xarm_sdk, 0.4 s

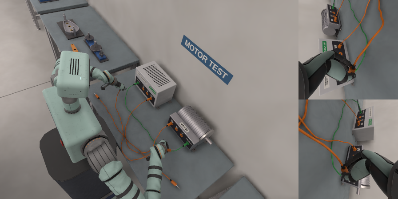R 411 -271 110, 43 -33 -84, 56 83 -4, 12, tips 11 24 104, 18 48 105, 4 49 105. L 403 298 110, 35 39 -85, -62 78 10, 12, tips 12 -24 104, 18 -49 105, 4 -49 105. Base. Camera -57 -539 1208, 42 46 -78, 83 -55 12
right.set_servo_cartesian([410.8, -271.3, 110.1, -177.2, 32.9, 147.6])
right.set_gripper_position(128)
right.move_thumb(11.0, 23.9, 104.0)
right.move_index(18.4, 48.2, 105.1)
right.move_middle(3.9, 49.1, 105.2)
left.set_servo_cartesian([403.0, 297.9, 110.1, 173.0, 31.2, -145.0])
left.set_gripper_position(128)
left.move_thumb(11.6, -24.3, 104.2)
left.move_index(18.2, -48.9, 105.4)
left.move_middle(4.1, -49.2, 105.3)
base.move(0.0, 0.0, 0.0)

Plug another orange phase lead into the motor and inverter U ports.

right.set_servo_cartesian([460.5, -204.9, 106.4, -174.1, 32.4, 165.6])
right.set_gripper_position(0)
right.move_thumb(14.0, 40.8, 99.1)
right.move_index(17.3, 38.0, 101.2)
right.move_middle(4.0, 43.8, 103.0)
left.set_servo_cartesian([451.7, 263.3, 105.8, 172.7, 31.9, -162.7])
left.set_gripper_position(0)
left.move_thumb(13.1, -40.2, 99.2)
left.move_index(16.5, -38.4, 101.4)
left.move_middle(4.1, -44.1, 103.2)
